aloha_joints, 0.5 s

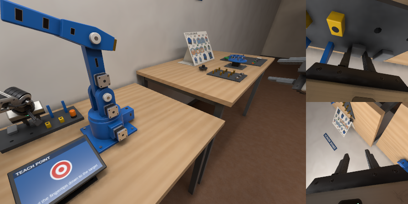R joints 67 55 -45 93 74 -39 -62, 640 -253 304, 86 45 -22, -38 29 -88, 48. L joints 87 73 -105 57 -110 51 56, 475 706 35, 29 49 -82, -86 51 0, 33. Torso joints 235. Base. Head 15 30. Camera 127 23 433, 84 22 -50, 26 -97 0
[1.522, 1.276, -1.835, 0.992, -1.922, 0.892, 0.970, 0.30, 1.171, 0.962, -0.790, 1.616, 1.290, -0.672, -1.077, 0.43, 0.235, 0.000, 0.000, 0.000, 0.262, 0.524]

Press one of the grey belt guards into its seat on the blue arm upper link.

[1.536, 1.282, -1.828, 1.000, -1.927, 0.909, 0.964, 0.20, 1.171, 0.962, -0.790, 1.616, 1.290, -0.672, -1.077, 0.43, 0.235, 0.000, 0.000, 0.000, 0.262, 0.524]
